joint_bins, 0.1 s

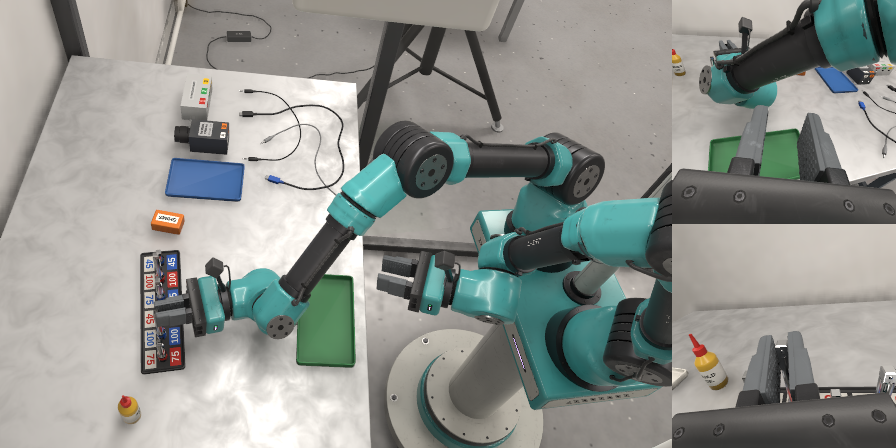R joints -21 70 71 14 -52 152, 892 46 101, 98 16 8, 16 -99 0, 11. L joints -30 25 147 9 -66 157, 497 54 205, 89 -42 -15, -43 -90 -4, 30. Camera 786 554 1092, -20 -56 -81, -98 15 13

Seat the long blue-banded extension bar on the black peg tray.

128 129 128 128 127 128 0 128 128 128 128 128 128 82
